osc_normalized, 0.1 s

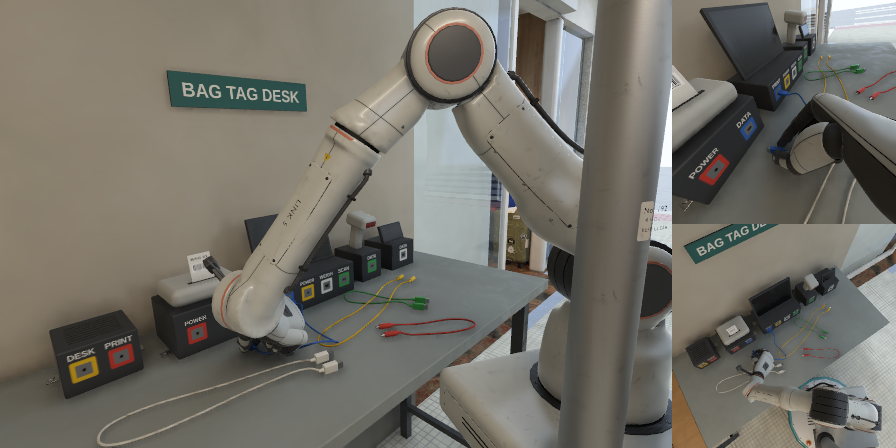R 433 480 870, 52 41 -75, 59 -81 -4, 0, tips 22 52 177, 23 80 179, 9 62 105, -14 57 93, -30 55 84. Base. Camera -303 465 1268, 95 -23 -20, -25 -97 -5

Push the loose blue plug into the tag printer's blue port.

[0.002, -0.003, 0.000, 0.000, 0.000, 0.000, 1.00, 0.006, 0.036, -0.013, 0.005, -0.034, -0.014, 0.000, 0.000, 0.000, 0.000, 0.000, 0.000, 0.000, 0.000, 0.000, 0.000, 0.000, 0.000]
